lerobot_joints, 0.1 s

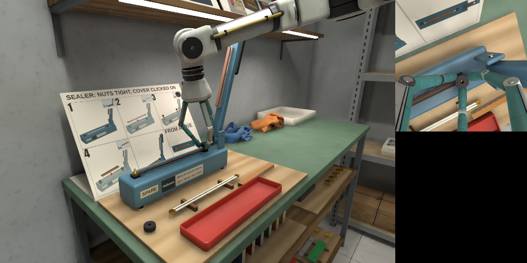R joints 94 43 -111 88 85 -81 -167, 639 -335 103, -1 -21 -98, -83 -54 12, 19, tips 0 -14 199, 13 9 201, -13 11 199. Torso joints 416. Camera 198 204 342, 63 -73 -28, -76 -65 0
{"j1.pos": 94.0, "j2.pos": 42.5, "j3.pos": -110.7, "j4.pos": 88.3, "j5.pos": 84.6, "j6.pos": -80.8, "j7.pos": -166.8, "grip.pos": 11, "thumb_x.pos": 0.0, "thumb_y.pos": -14.4, "thumb_z.pos": 199.3, "index_x.pos": 13.3, "index_y.pos": 9.5, "index_z.pos": 200.9, "middle_x.pos": -13.0, "middle_y.pos": 10.5, "middle_z.pos": 198.7, "t1.pos": 416.1}

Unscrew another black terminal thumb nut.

{"j1.pos": 93.5, "j2.pos": 42.8, "j3.pos": -109.2, "j4.pos": 88.3, "j5.pos": 84.3, "j6.pos": -82.1, "j7.pos": -142.5, "grip.pos": 12, "thumb_x.pos": 0.0, "thumb_y.pos": -16.4, "thumb_z.pos": 199.3, "index_x.pos": 14.3, "index_y.pos": 10.5, "index_z.pos": 200.9, "middle_x.pos": -13.7, "middle_y.pos": 10.0, "middle_z.pos": 198.6, "t1.pos": 416.2}
